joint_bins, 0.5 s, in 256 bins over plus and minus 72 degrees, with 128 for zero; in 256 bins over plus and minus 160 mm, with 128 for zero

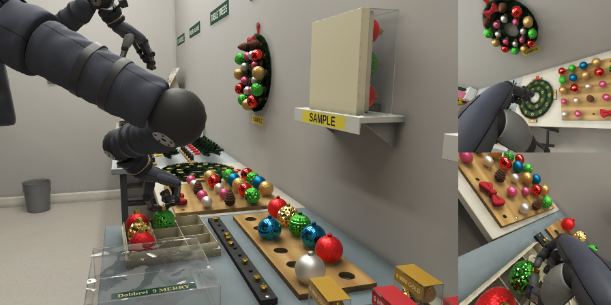R joints 53 45 -97 121 7 -79 96, 435 -145 49, 7 -1 -100, 99 -8 7, 3, tips 17 34 106, 18 58 108, 6 44 68, -10 41 61, -21 40 55. L joints 92 42 -64 106 66 -97 57, 559 170 427, 0 0 -100, -100 0 0, 96, tips 15 12 123, 21 -106 124, 4 -106 125, -13 -107 122, -28 -104 102. Torso joints 763. Base. Camera -111 -965 377, 68 72 -18, 73 -69 0

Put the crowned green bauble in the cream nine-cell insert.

128 128 128 128 127 128 128 0 128 128 128 128 128 128 128 128 128 128 128 128 128 128 128 128 128 128 128 128 128 128 255 128 128 128 128 128 128 128 128 128 128 128 128 128 128 128 128 128 128 128
